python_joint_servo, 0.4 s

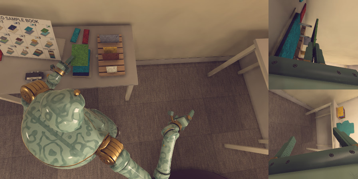R joints -21 70 35 128 -159 71 -54, 478 -488 204, 82 -21 -53, 46 -30 84, 110. L joints -34 6 24 133 -103 12 28, 369 376 82, 100 7 0, 0 1 100, 7. Torso joints 335. Base. Camera 166 -213 1102, 27 8 -96, 59 -80 10
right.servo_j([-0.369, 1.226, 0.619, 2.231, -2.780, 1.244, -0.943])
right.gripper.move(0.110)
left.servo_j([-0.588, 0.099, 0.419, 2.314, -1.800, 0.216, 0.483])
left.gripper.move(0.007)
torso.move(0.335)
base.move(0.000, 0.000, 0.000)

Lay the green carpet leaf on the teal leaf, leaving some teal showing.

right.servo_j([-0.369, 1.226, 0.618, 2.231, -2.781, 1.243, -0.942])
left.servo_j([-0.585, 0.109, 0.413, 2.292, -1.676, 0.208, 0.351])
left.gripper.move(0.000)
